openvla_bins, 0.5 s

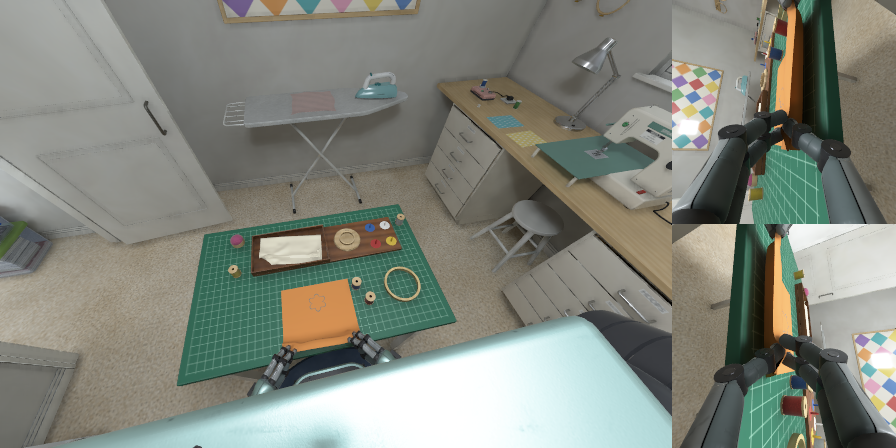R 57 352 683, -73 -35 59, -6 -82 -56, 0, tips 0 -7 146, 12 3 147, -12 3 148. L -137 382 661, 42 -53 73, 6 82 56, 0, tips 0 7 148, 12 -5 147, -12 -5 148. Base. Head -12 53. Camera 1587, 0 -60 -80

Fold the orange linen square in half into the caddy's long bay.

127 115 124 126 129 128 1 128 128 128 128 128 128 128 128 128 126 115 124 125 128 126 0 128 122 124 128 133 126 128 132 126 128 128 128 128 128
